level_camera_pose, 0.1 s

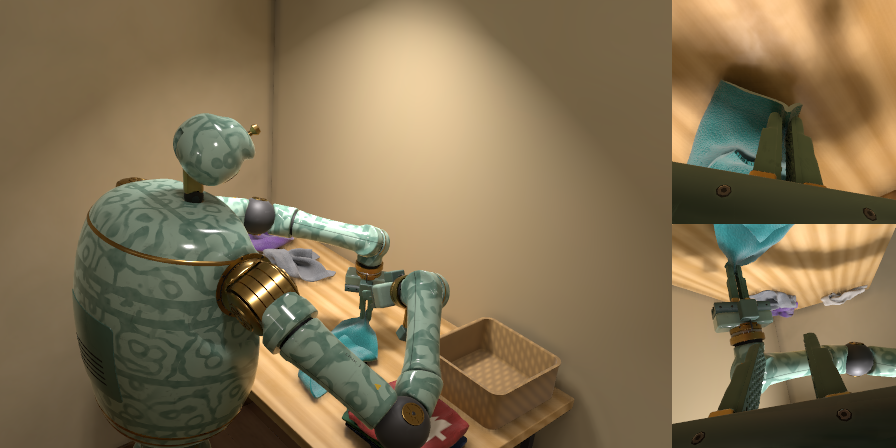R 134 788 1348, -37 50 78, -90 0 -43, 36. L 134 975 1561, 2 100 2, 98 -1 -19, 6. Base. Camera 1041, 2 42 91, 100 -6 0
R534697587463550578410500457036 L533744640502600502598499481006 B500500500

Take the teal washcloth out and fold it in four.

R533697587 L533736641503600503599497485007
